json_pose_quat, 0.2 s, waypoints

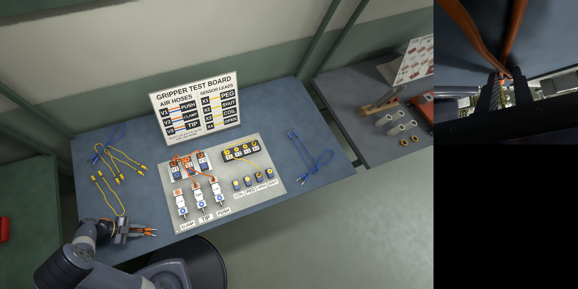R 329 34 17, -27 -71 -65, 94 -35 -1, 21. Base. Camera 210 -249 1086, 35 -16 -92, -34 -94 3
{"arm": {"position": [0.329, 0.034, 0.017], "rotation": [0.234, 0.746, 0.519, -0.344], "gripper": 0.021}, "base": [0.000, 0.000, 0.000]}

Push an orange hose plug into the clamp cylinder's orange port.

{"arm": {"position": [0.328, 0.031, 0.017]}}
